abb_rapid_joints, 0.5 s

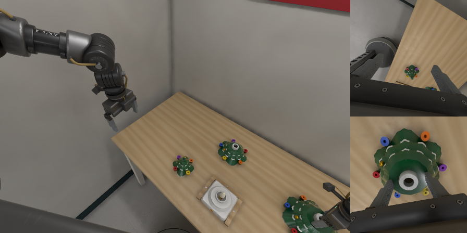R joints 69 72 -117 95 -44 -10 74, 347 -542 87, 0 0 -100, 60 -80 0, 72. L joints 114 38 -127 110 -64 11 49, 501 300 338, 0 0 -100, 94 -34 0, 110. Torso joints 938. Base. Camera 128 15 813, 66 13 -74, 19 -98 0
T_ROB_R: MoveAbsJ [69.5,71.9,-116.6,95.5,-44.5,-10.2,74.1], vmax, fine, tool0;
T_ROB_R: g_MoveTo 71.6;
T_ROB_L: MoveAbsJ [114.3,37.6,-126.6,109.9,-63.7,11.0,48.7], vmax, fine, tool0;
T_ROB_L: g_MoveTo 110.0;
Set_torso [938.4];
Set_base [0.0,0.0,0.0];

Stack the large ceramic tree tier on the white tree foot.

T_ROB_R: MoveAbsJ [69.0,71.5,-116.6,94.9,-43.9,-10.0,73.9], vmax, fine, tool0;
T_ROB_R: g_MoveTo 31.6;
T_ROB_L: MoveAbsJ [114.3,37.6,-126.6,109.8,-63.7,11.0,48.6], vmax, fine, tool0;
